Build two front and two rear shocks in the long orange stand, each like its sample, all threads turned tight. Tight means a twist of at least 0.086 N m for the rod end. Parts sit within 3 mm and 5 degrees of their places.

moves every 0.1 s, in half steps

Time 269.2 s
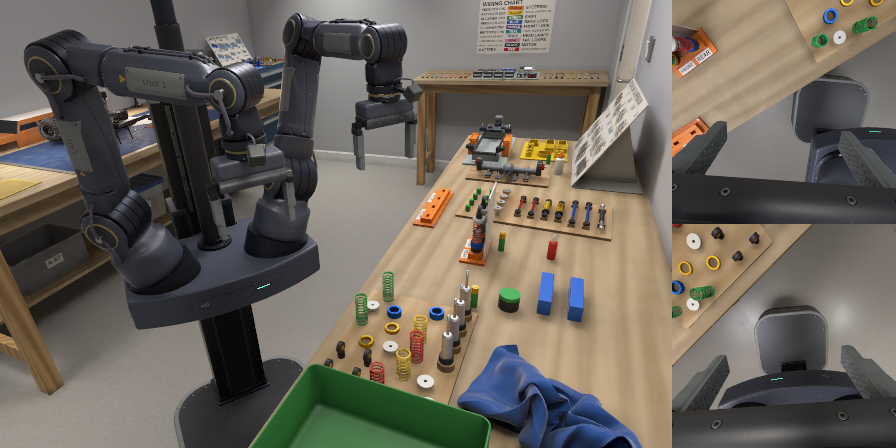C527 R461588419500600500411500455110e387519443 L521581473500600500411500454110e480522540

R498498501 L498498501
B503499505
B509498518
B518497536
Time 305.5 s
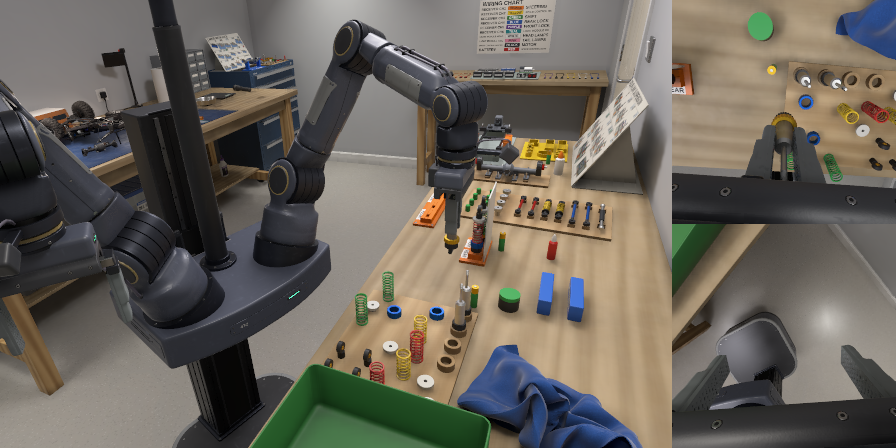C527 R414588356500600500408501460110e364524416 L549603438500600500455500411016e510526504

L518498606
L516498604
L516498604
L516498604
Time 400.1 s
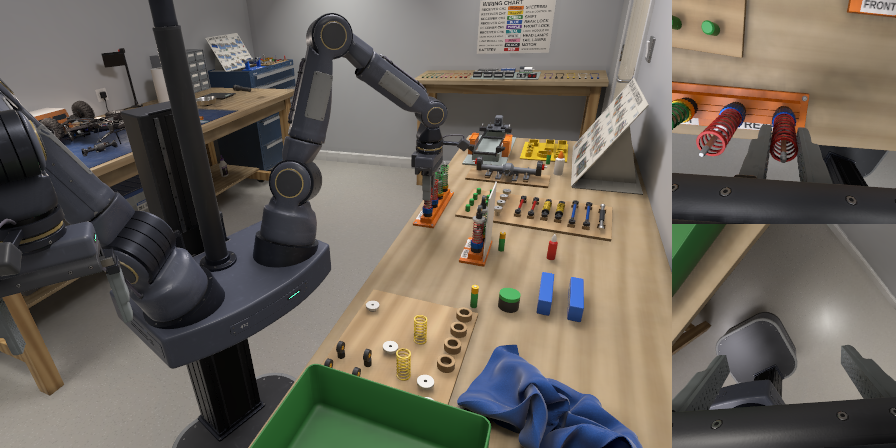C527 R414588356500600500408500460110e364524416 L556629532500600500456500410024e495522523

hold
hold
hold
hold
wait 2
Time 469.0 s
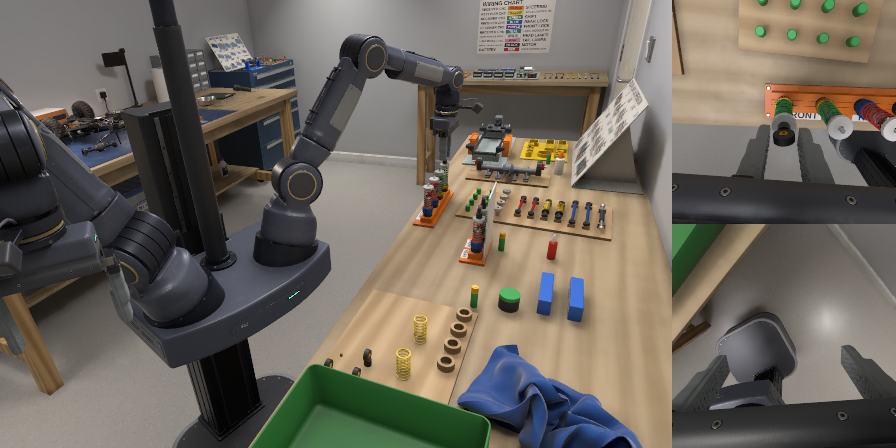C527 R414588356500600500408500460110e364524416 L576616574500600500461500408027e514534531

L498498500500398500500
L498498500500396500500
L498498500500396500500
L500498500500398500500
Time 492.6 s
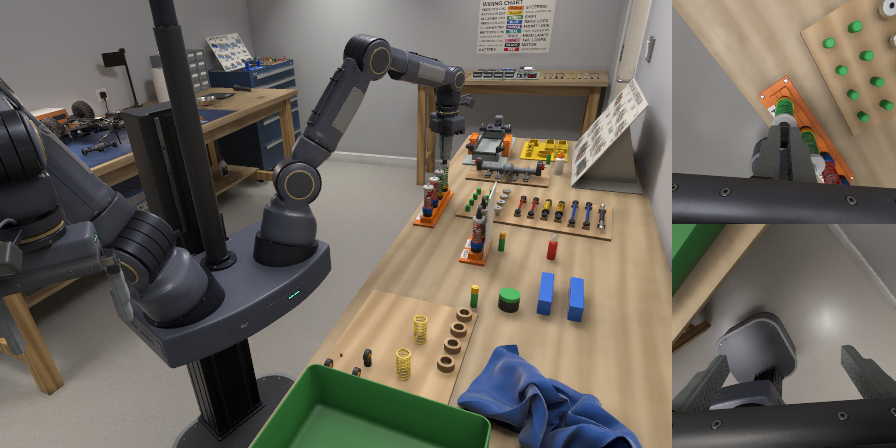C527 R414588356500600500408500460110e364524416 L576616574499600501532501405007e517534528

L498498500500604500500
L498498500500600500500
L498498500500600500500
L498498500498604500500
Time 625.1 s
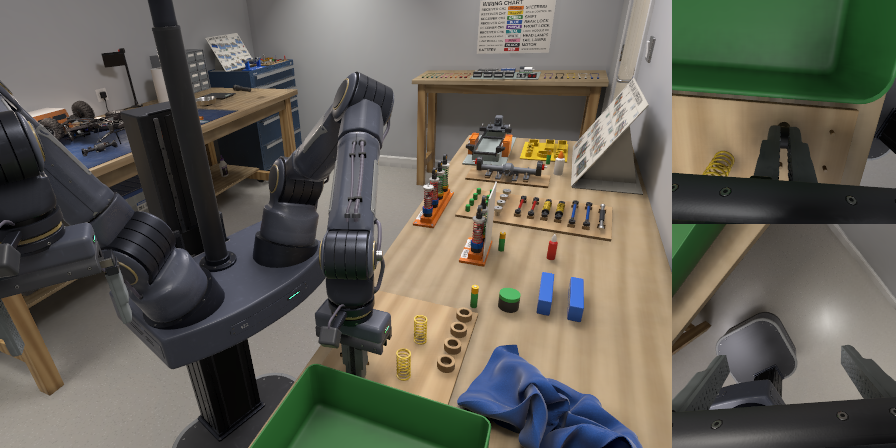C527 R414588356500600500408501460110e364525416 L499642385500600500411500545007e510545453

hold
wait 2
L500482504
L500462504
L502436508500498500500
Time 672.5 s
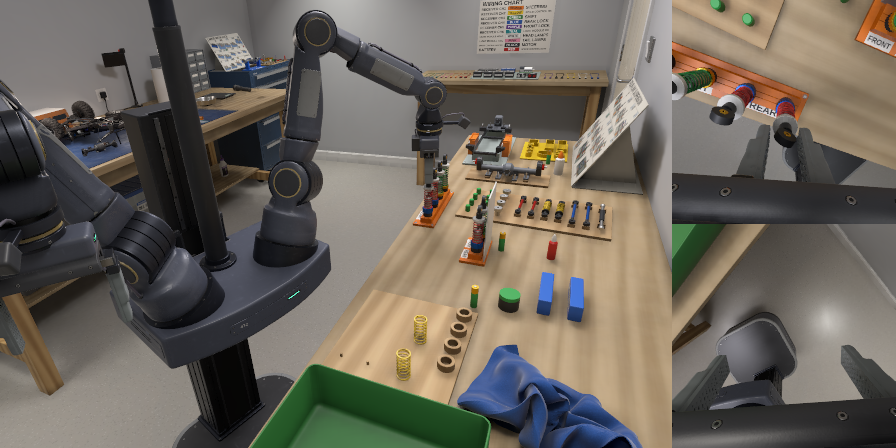C527 R414588356500600500408500460110e364525416 L556616532501600501493501400027e487520526

L500500502500398498500
L498500500500396498500
L498500500498398500500
L498498500498406500500
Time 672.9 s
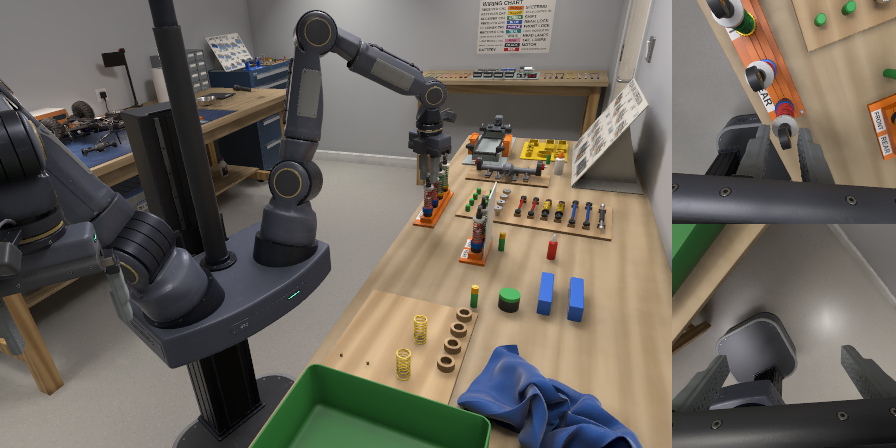C527 R414588356500600500408500460110e364525416 L556617532501600501565501424027e487520525

L500498500500440500500
hold
hold
L498500502500500500473
hold
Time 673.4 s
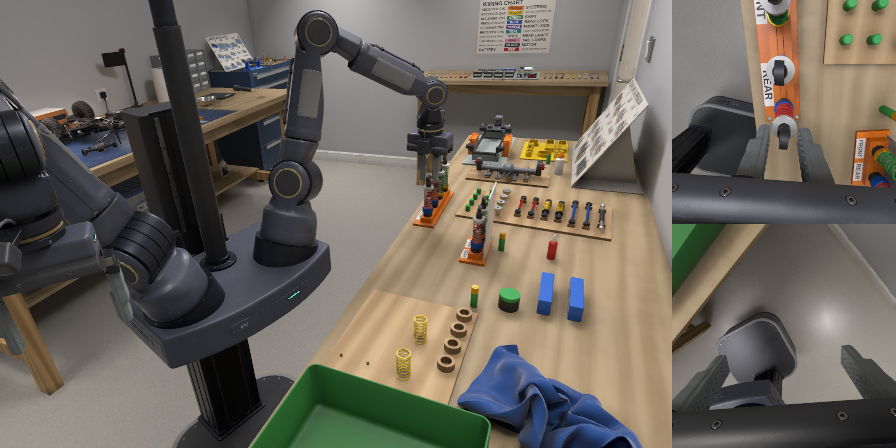C527 R414588356500600500408500460110e364525416 L556616532500600502583501444027e487520525

hold
hold
hold
hold
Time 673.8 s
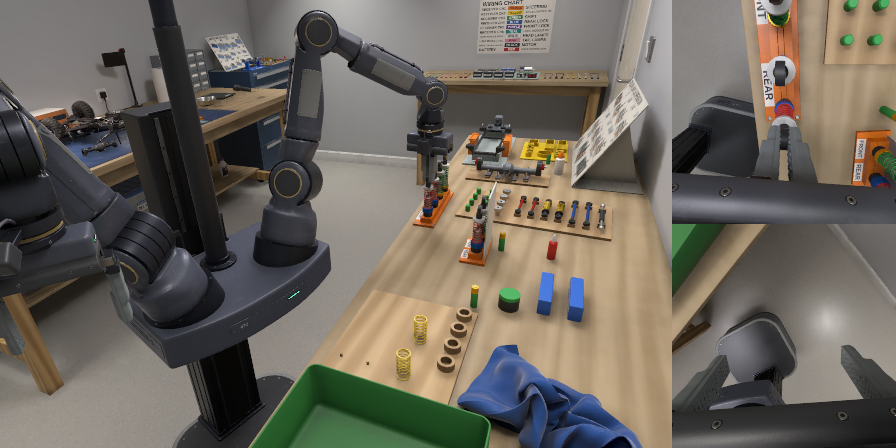C527 R414588356500600500408500460110e364525416 L556617532500600502583501444007e487520525

L500498500500506500500
L500498500500542500500
L498498500500580500500
L498498500500596500500
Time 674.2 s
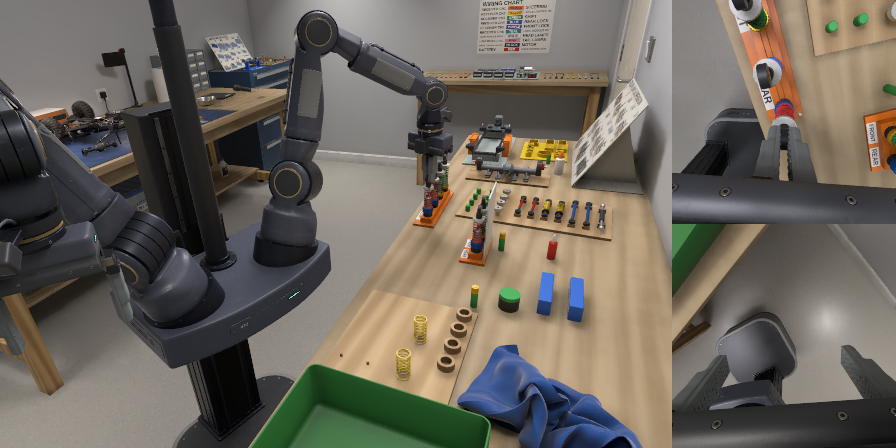C527 R414588356500600500408500460110e364525416 L556617532501600502562501421007e487520525

L498500500500600500500
L498500500502602502500
L498498502502600502500
L498498502502598502500
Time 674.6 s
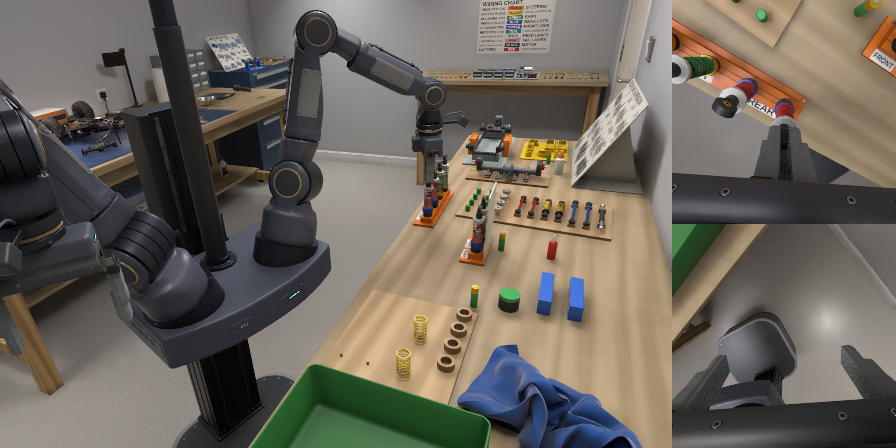C527 R414588356500600500408500460110e364525416 L556617532502600501490501401007e487520526

L498498502502598502500
L498498502502600502500
L498498504502600502500
L498498504502600502500
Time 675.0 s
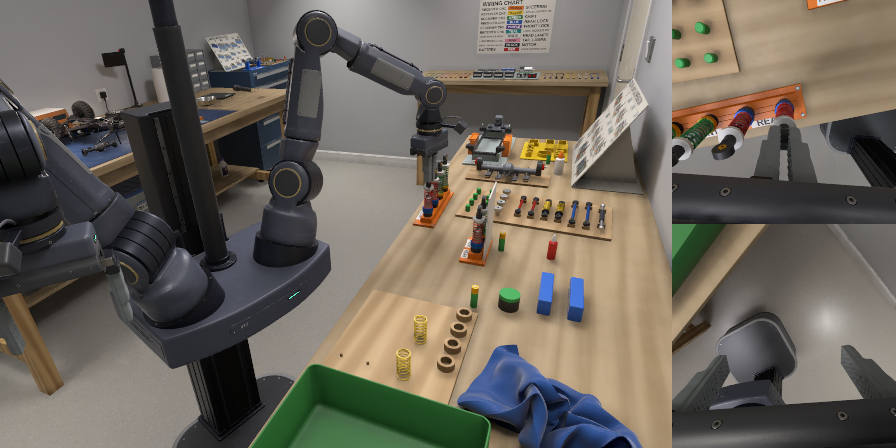C527 R414588356500600500408500460110e364525416 L556617532502600499425501434007e487520526

L498498504504598500500
L498498504504602500500
L498498504504602500500
L500498504504602500500
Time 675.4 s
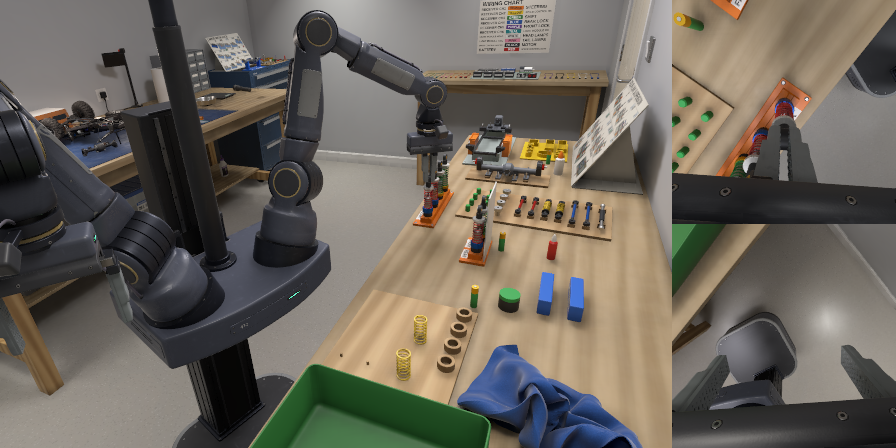C527 R414588356500600500408500460110e364525416 L556617532501600499400501503007e487520526

L500498504504594500500
L500498504504562500500
L500498504502524498500
L500500504502506498500
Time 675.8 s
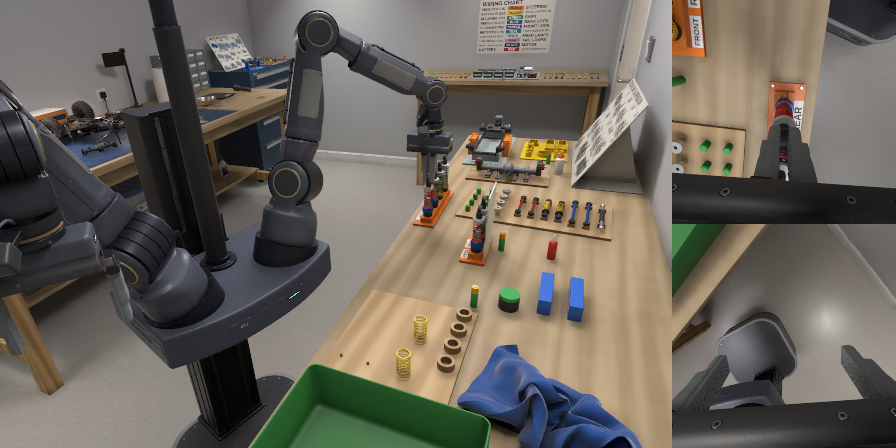C527 R414588356500600500408500460110e364525416 L556617532500600499411500545007e488520525

hold
L500500504502506498508
L500500504502520500500
L500498504502530500500
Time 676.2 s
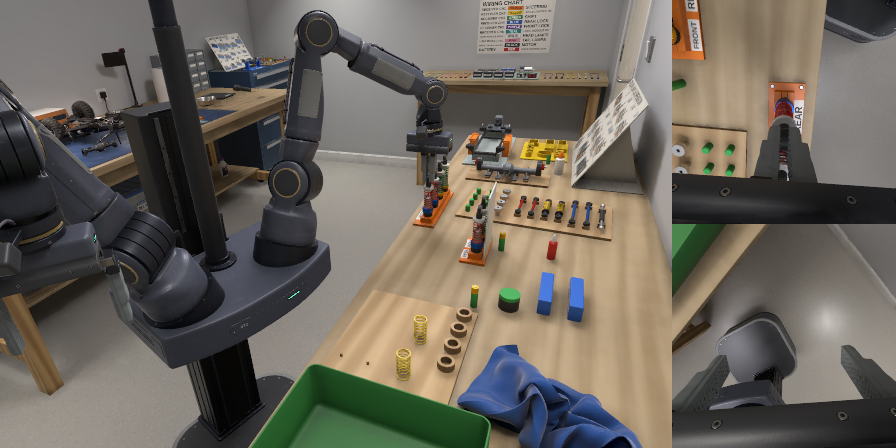C527 R414588356500600500408501460110e364525416 L556617532500600499414501550007e488520525

L500498504504524498500
L500500502502512498508
hold
hold
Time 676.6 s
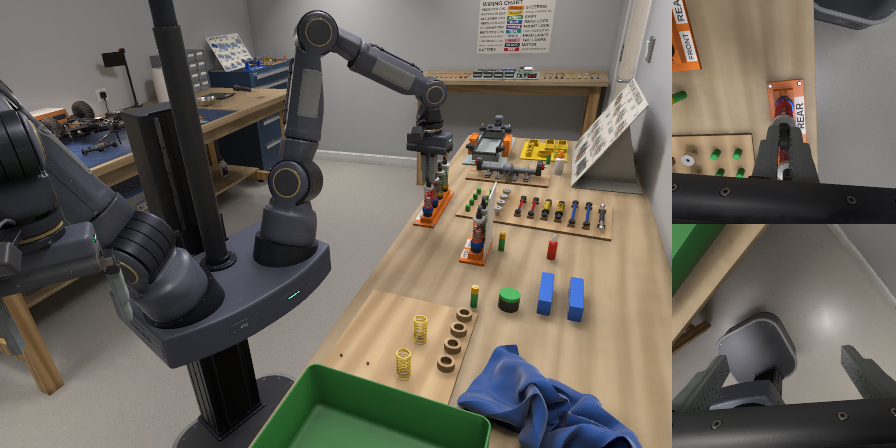C527 R414588356500600500408500460110e364525416 L556617532500600500419501559009e487520525

hold
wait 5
L498500500500500500518
hold
hold
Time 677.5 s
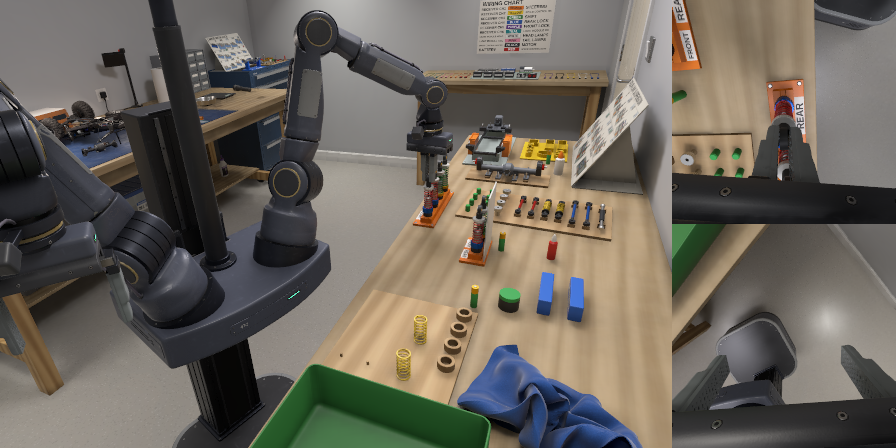C527 R414588356500600500408500460110e364525416 L556617532500600500419500558009e487520526

hold
hold
L500500500
hold
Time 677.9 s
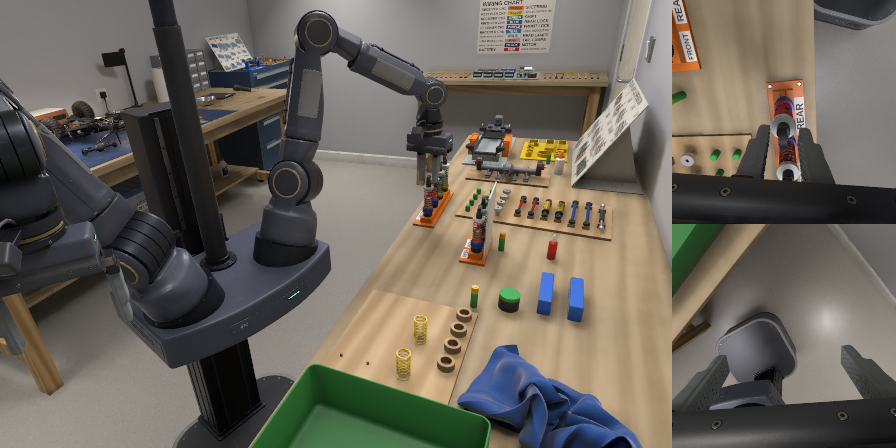C527 R414588356500600500408500460110e364525416 L556617532500600500419500559027e488520525

hold
hold
hold
L498482502
L498464502500498500540
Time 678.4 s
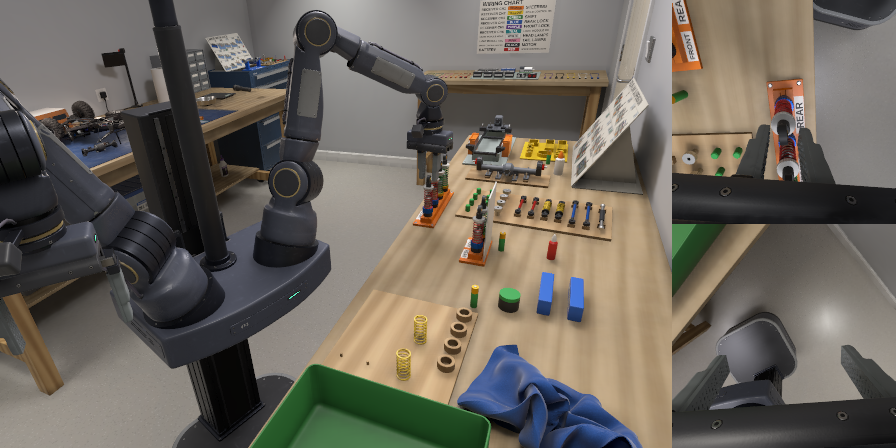C527 R414588356500600500408500460110e364525416 L556614532500600500419500559027e487520526

L500446500500484500540
L498436500498468502540
L498438504494450502540
L498444506494438502540
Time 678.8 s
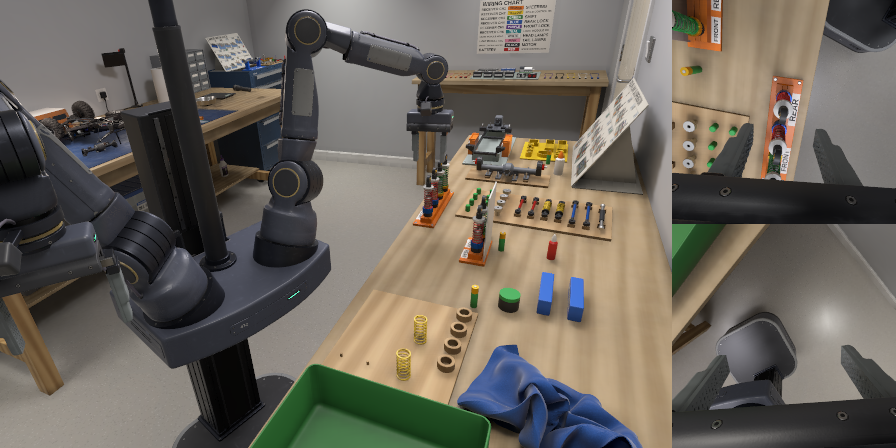C527 R414588356500600500408500460110e364525416 L556601533500600497405501532066e482520528

L500448510494432502540
L500450514492432502527
L498452522492430502500
L497456528492432500500
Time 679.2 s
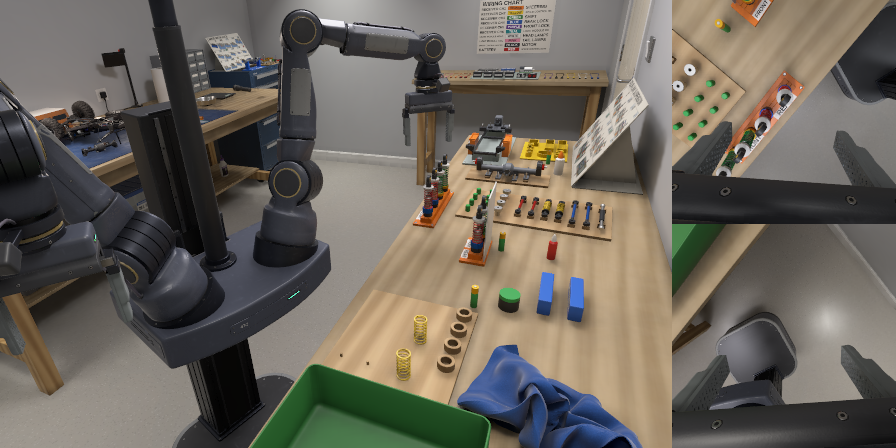C527 R414588356500600500408500460110e364525416 L556590536502600492402500480100e479519528

L499466538494434498500
L497476546494432498500
L497488550494432496500
L497494552494432494500
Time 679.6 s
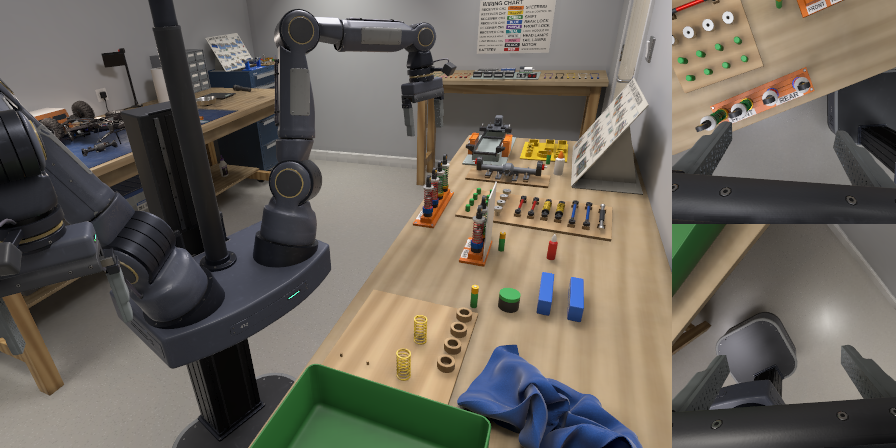C527 R414588356500600500408500460110e364525416 L555586546509599490424500435100e477519528

L497498556496434494500
L499498556496438496500
L499500546496458498500
L497500532500480498500
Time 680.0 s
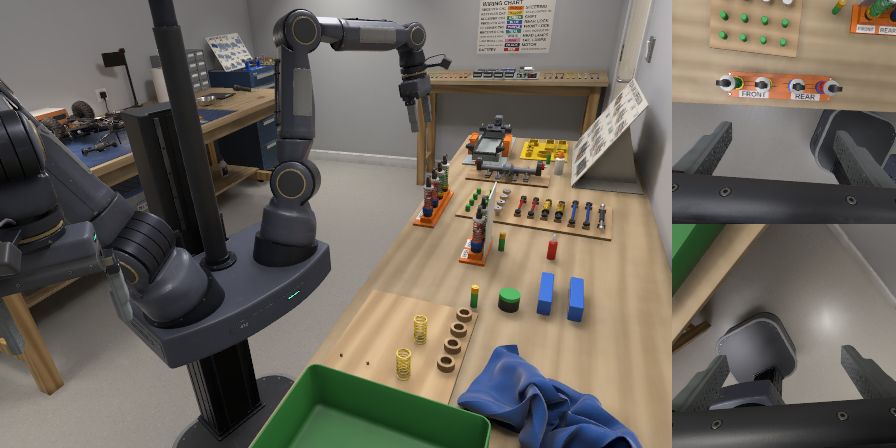C527 R414588356500600500408500460110e364525416 L555586557515598492455500411100e477519527

L498500516
L498498504500498500500
hold
hold
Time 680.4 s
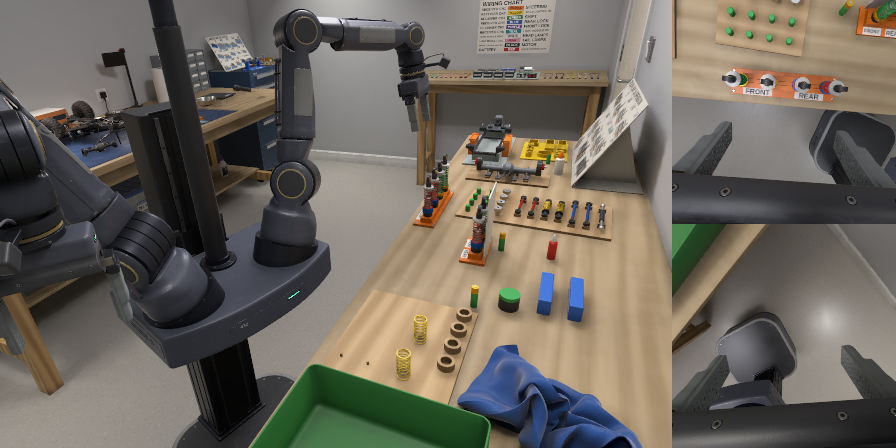C527 R414588356500600500408500460110e364525416 L555586558516598492457500410100e477519526

hold
hold
hold
hold
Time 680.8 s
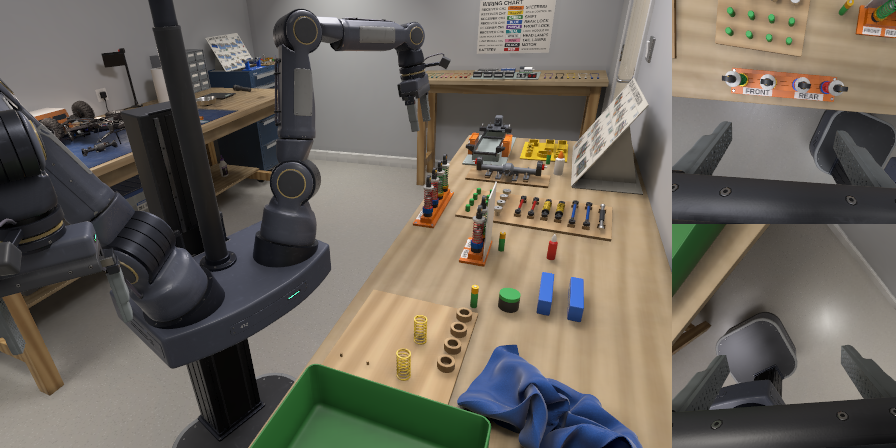C527 R414588356500600500408500460110e364525416 L555586558516598492456500410100e477519526

done
